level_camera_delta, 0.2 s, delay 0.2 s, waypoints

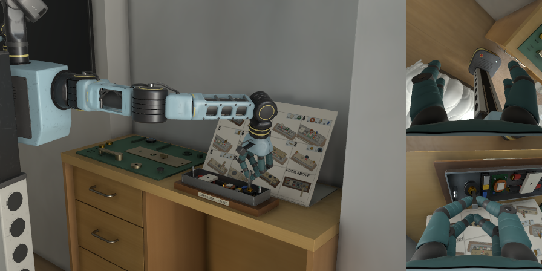R 152 512 1405, -4 96 27, -74 -21 64, 1, tips 19 -8 130, 19 9 131, -19 4 130, -19 -6 130. L -718 356 1912, 0 100 0, 100 0 -8, 112, tips 19 66 131, 19 -66 131, -19 -66 131, -19 66 131. Base. Camera 613, 0 27 96, 100 0 0

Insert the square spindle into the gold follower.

R500500496500500500499t500521488i500463472m500468475r500533475 L499500501499501500500 B500500500
